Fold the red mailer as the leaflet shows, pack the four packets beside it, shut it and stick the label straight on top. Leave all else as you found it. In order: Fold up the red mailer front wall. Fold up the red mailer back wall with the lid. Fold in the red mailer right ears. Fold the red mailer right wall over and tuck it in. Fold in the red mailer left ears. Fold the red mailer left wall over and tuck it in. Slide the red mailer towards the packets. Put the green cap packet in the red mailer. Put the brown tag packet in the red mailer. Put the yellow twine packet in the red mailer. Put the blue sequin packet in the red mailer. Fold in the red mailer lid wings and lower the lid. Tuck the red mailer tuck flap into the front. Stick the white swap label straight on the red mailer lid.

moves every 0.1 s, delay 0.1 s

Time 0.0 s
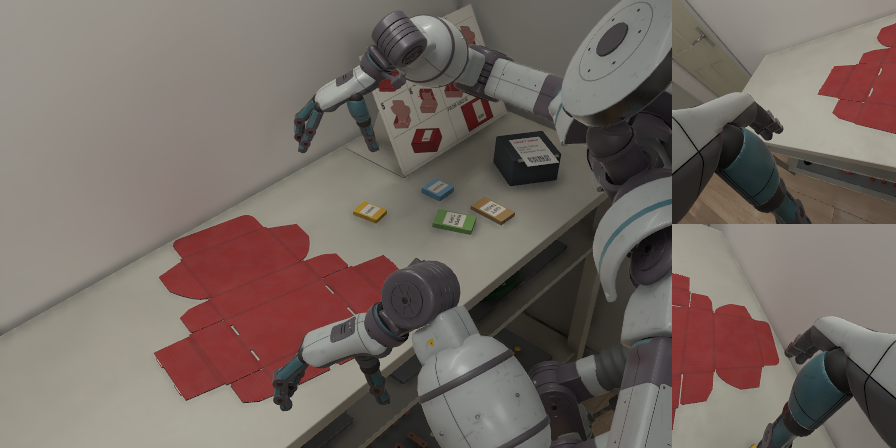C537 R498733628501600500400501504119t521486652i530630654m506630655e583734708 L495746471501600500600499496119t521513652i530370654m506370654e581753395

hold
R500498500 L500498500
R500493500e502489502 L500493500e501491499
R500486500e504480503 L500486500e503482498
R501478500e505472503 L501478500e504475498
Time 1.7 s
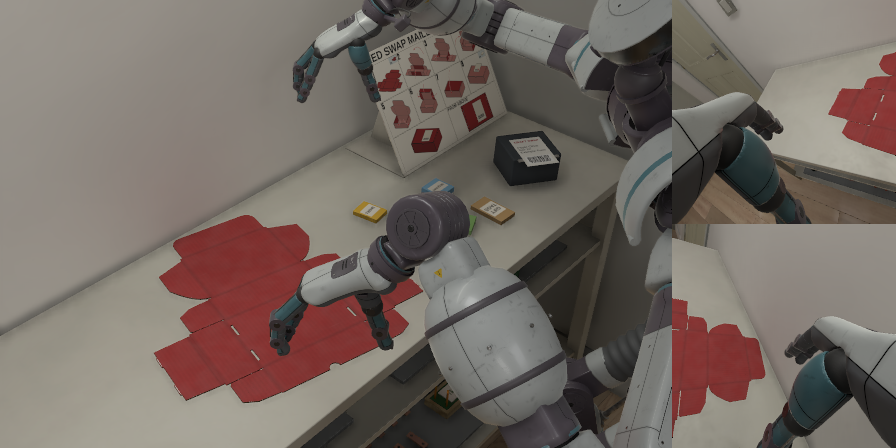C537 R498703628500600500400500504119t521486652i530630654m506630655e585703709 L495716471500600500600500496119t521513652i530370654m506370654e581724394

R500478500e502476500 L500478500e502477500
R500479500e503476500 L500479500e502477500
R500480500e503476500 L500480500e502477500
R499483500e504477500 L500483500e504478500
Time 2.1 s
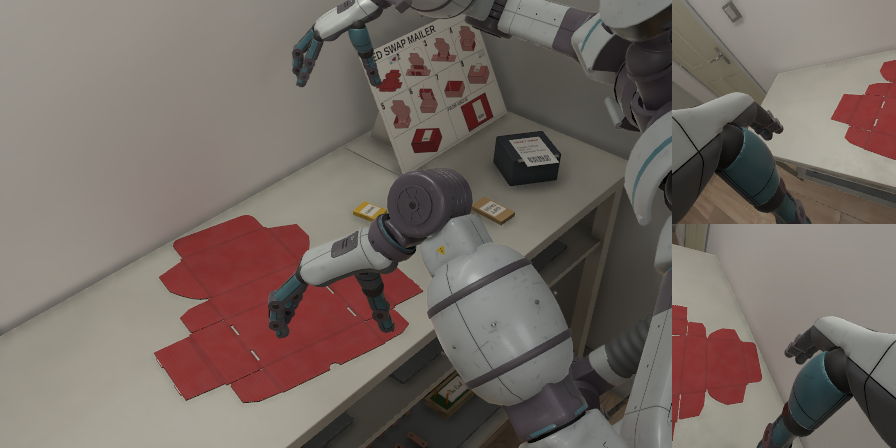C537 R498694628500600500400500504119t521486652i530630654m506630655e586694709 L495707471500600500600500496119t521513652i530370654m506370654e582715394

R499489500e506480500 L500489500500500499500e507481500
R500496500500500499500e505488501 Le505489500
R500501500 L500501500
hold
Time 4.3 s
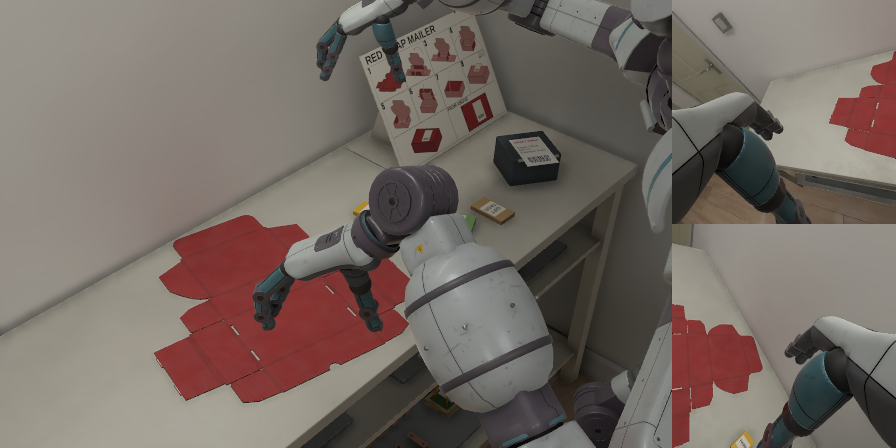C537 R510691624501600500401501515119t521486652i530630654m506630655e609686694 L490704468501600499599499485119t521513652i530370654m506370654e570708381

B493535473
B493537471
B492538470
B492539469
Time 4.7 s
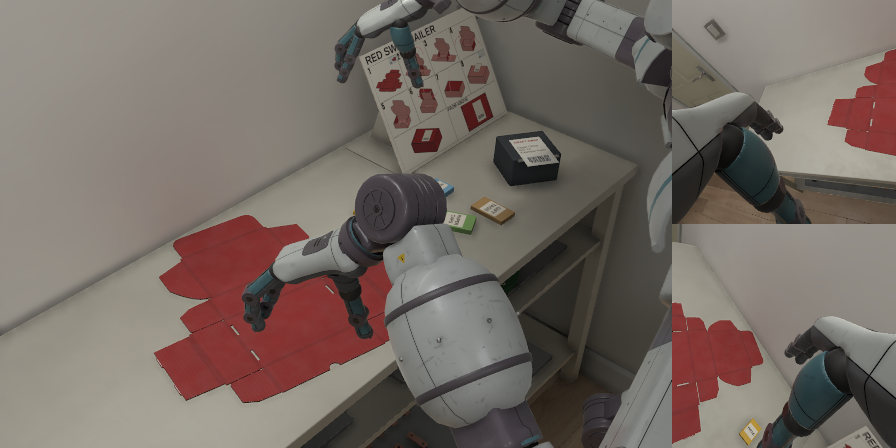C537 R519691620501600500403501522119t521486652i530630654m506630655e622686682 L487704466501600499597499477119t521513652i530370654m506370654e560708374

B492540469
B491542468
B491543467
B491543467
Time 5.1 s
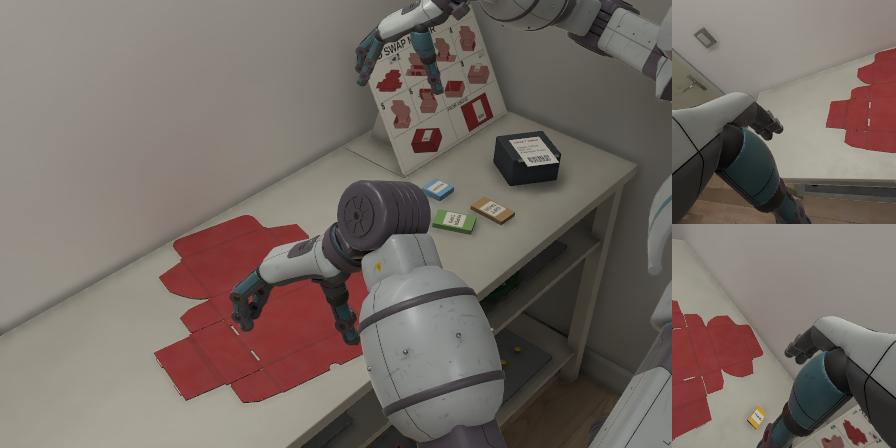C537 R528691615501600500405501531119t521486652i530630654m506630655e636686668 L483704464501600499595499469119t521513652i530370654m506370654e547708366

B492543467
B492543466
B491544466
B491543466
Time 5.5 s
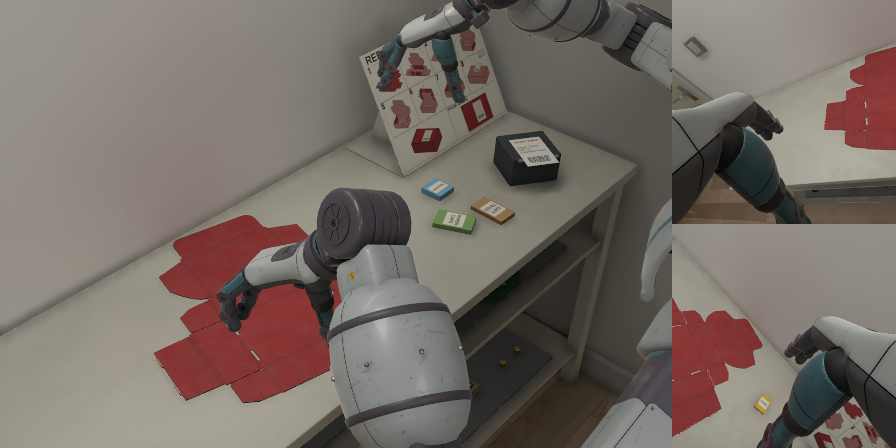C537 R537691608501600500408501540119t521486652i530630654m506630655e650686651 L478704463500600499592499460119t521513652i530370654m506370654e533708359

B491543467
B492543467
B492542468
B492541468
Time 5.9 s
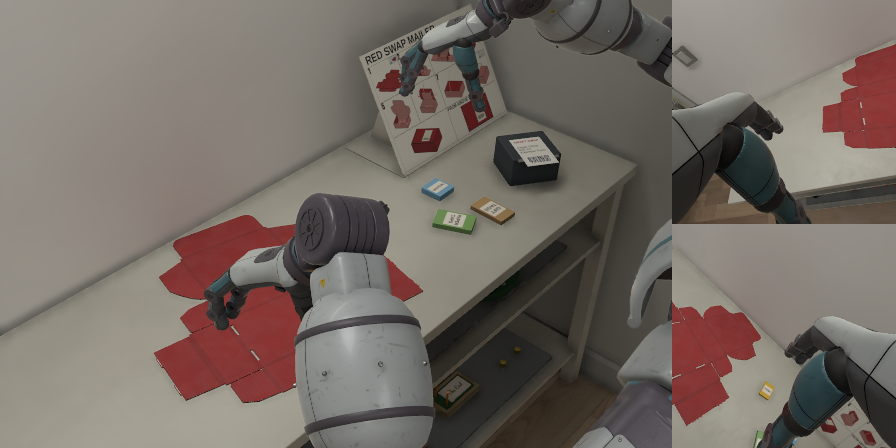C537 R546691601501600500412501548119t521486652i530630654m506630655e663686633 L474703462500600499587499451119t521513652i530370654m506370654e518708353

B492540469
B492539470
B492537471
B492536472
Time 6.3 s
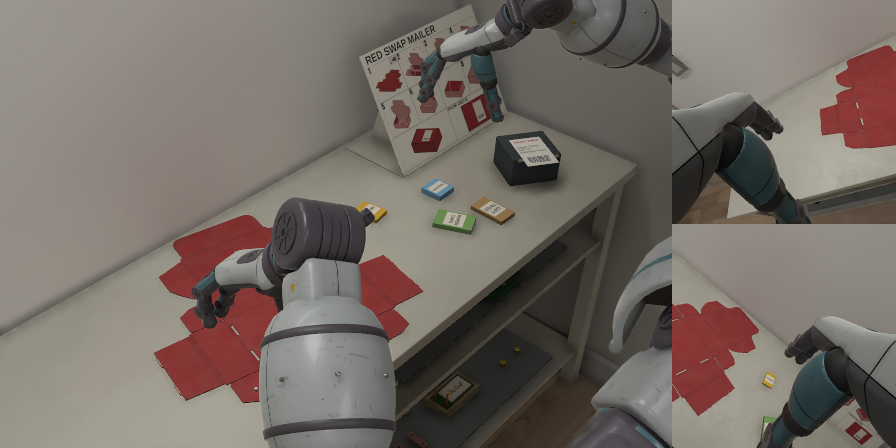C537 R553691594501600500417501556119t521486652i530630654m506630655e672686615 L469704461500600499583499444119t521513652i530370654m506370654e504708349

B493534473
B493533475
B494531476
B494529478
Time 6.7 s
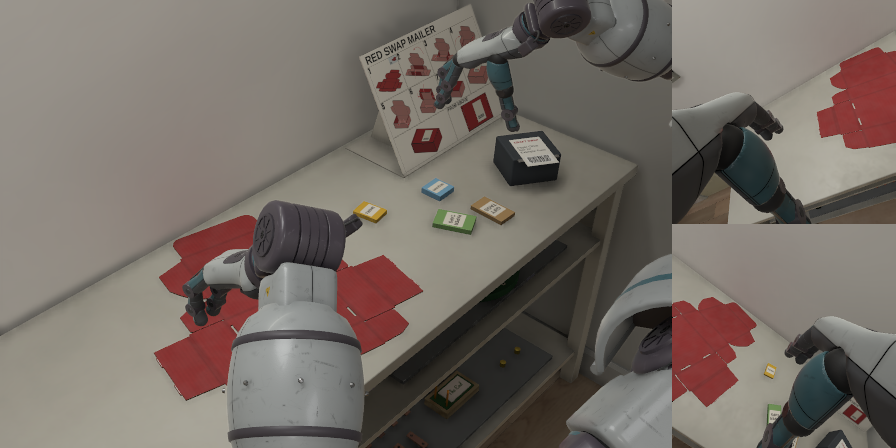C537 R559691586501600500422501562119t521486652i530630654m506630655e680686599 L465704461500600499578499438119t521513652i530370654m506370654e491708347

B494526480
B495524482
B495521483
B496519485
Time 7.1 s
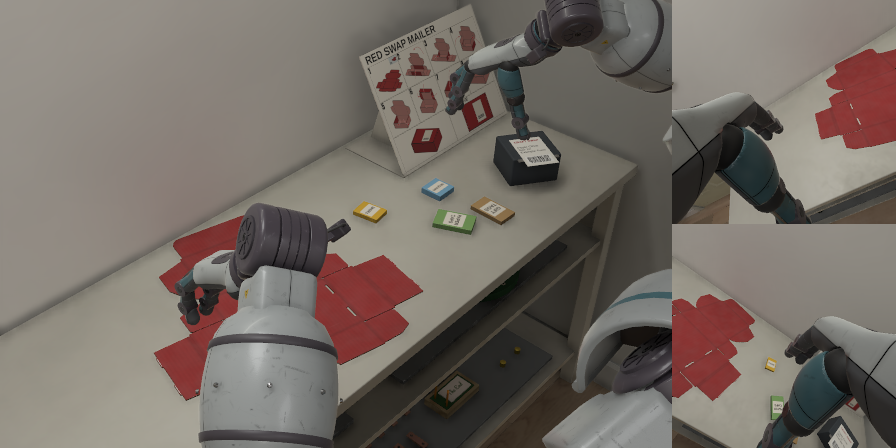C537 R563691581501600500425501566119t521486652i530630654m506630655e684686586 L462704461500600499574499433119t521513652i530370654m506370654e482708345

B496516487
B497514489
B498511491
B498509493
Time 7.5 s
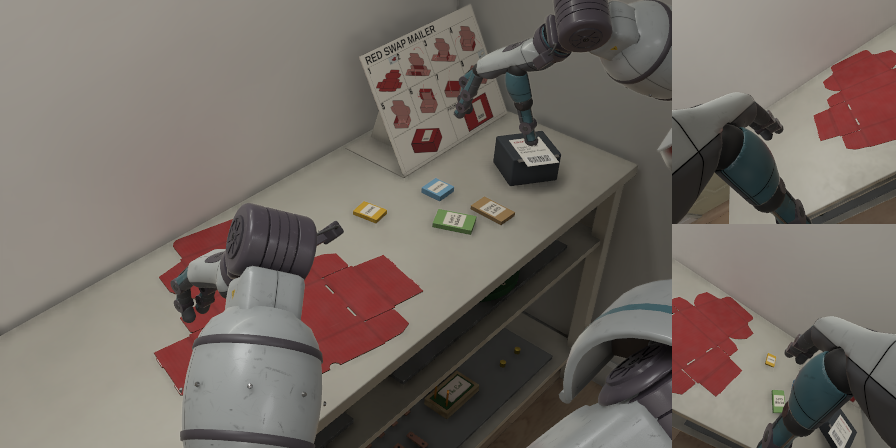C537 R566691577501600500428501570119t521486652i530630654m506630655e687686576 L460704461500600499572499430119t521513652i530370654m506370654e474708345

B499506496
B499503498
hold
hold
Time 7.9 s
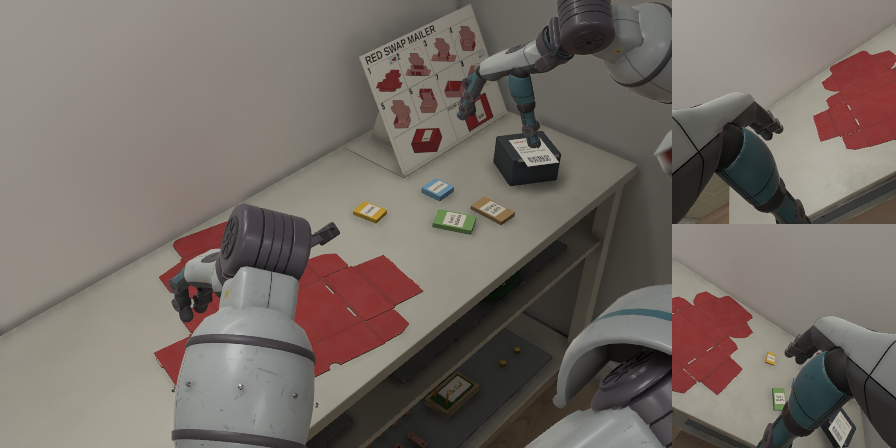C537 R567691575501600500429501570119t521486652i530630654m506630655e688686574 L459704461500600499571499429119t521513652i530370654m506370654e473708345

hold
hold
hold
Rt501492497i501508497m500513497
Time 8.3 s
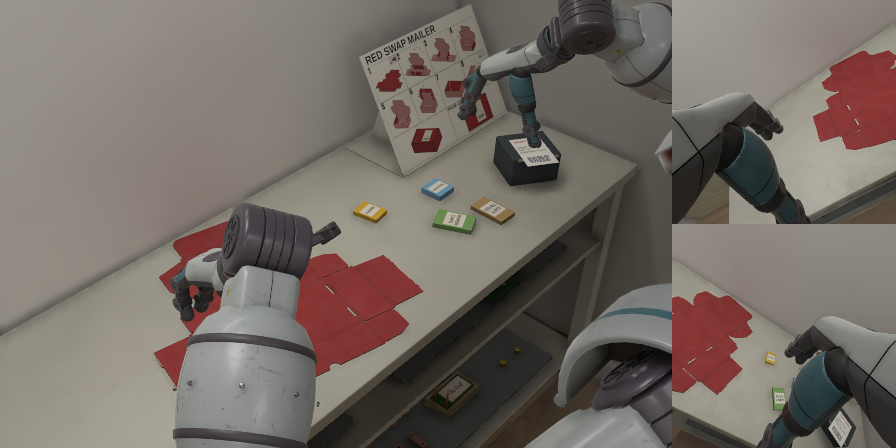C537 R567691576501600500429501570119t521486652i530630654m506630655e688686574 L459704461500600499571499429119t521513652i530370654m506370654e473708345

Rt501482493i502506498m500515497
Ri502506497m500515496
Ri502506497m500515494
Ri501508496m500513494
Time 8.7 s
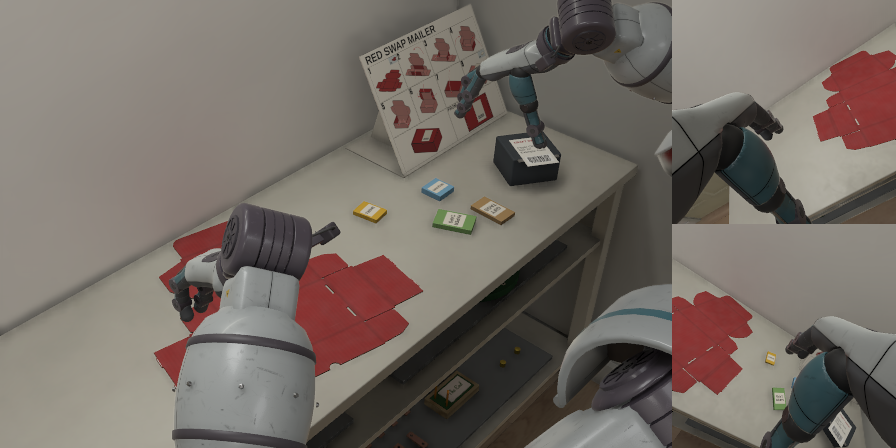C537 R567691576501600500429501570119t522474647i532635651m506644652e688686574 L459704461500600499571499429119t521513652i530370654m506370654e473708345

Ri501512494m500510496
Ri501512494m500506499
Ri501511493m500504499
Ri501510494m500504499
